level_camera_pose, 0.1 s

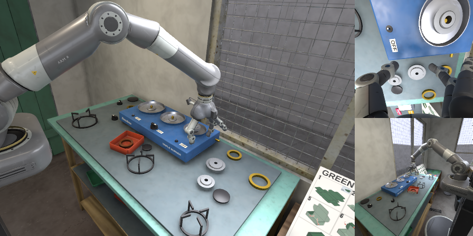R 129 517 783, 1 100 1, 80 -1 60, 77, tips 0 -51 176, 30 123 159, 0 49 178, -30 125 157. Base. Camera 1515, 2 48 88, 100 -5 0
R532629446501600501580499560077t500500500i500500500m500500500r500500500 B500500500

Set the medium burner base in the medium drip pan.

R534632433501600501587499549078i500502498
